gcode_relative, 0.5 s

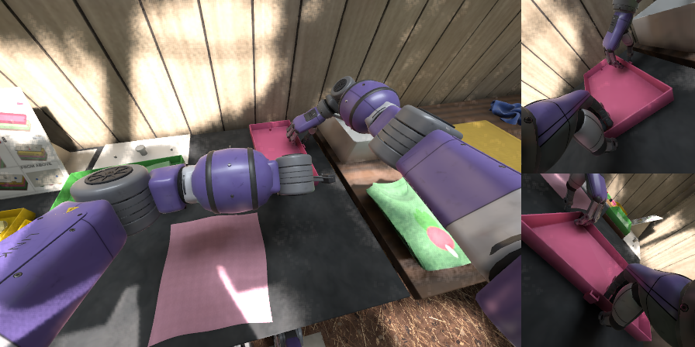R 651 -271 32, 23 0 -97, 0 100 0, 22, tips 15 28 124, 21 66 125, 4 65 125, -13 66 122. L 457 -134 34, 0 0 -100, -100 0 0, 22, tips 15 -28 124, 21 -66 125, 4 -65 125, -12 -66 122. Base. Camera 169 -16 480, 61 -13 -78, -21 -98 0

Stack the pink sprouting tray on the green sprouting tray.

T1 G91 G1 X0.2 Y0.5 Z-3.4 A0.0 B0.0 C0.0 S16.1
T1 M100 (thumb) -0.2 4.1 0.0
T1 M100 (index) 0.0 -4.1 0.0
T1 M100 (middle) 0.0 -4.1 0.0
T1 M100 (ring) 0.0 -6.1 0.0
T2 G91 G1 X0.2 Y-0.2 Z-2.6 A0.0 B0.0 C0.0 S14.6
T2 M100 (thumb) -0.1 -5.3 -0.1
T2 M100 (index) 0.0 3.7 0.4
T2 M100 (middle) 0.0 4.9 0.0
T2 M100 (ring) -0.6 6.4 0.0
